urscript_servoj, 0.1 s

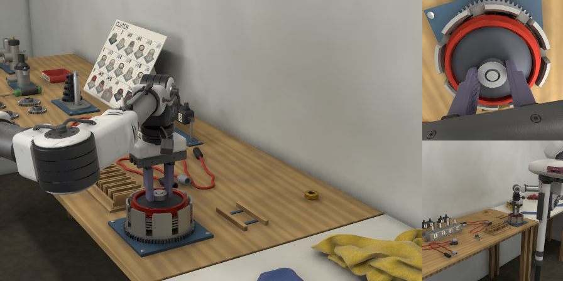R joints 64 93 -85 128 95 -92 -42, 618 3 91, 1 0 -100, -96 -29 -1, 33. Torso joints 644. Base. Camera 427 -1250 648, 22 92 -33, 97 -23 1
servoj([1.1119, 1.6198, -1.4778, 2.2371, 1.6565, -1.6126, -0.7378])
rq_move(179)
set_torso([0.644])
set_base([0.000, 0.000, 0.0000])

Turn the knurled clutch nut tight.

servoj([1.1171, 1.6232, -1.4936, 2.2412, 1.6529, -1.5949, -0.1812])
rq_move(194)
set_torso([0.649])
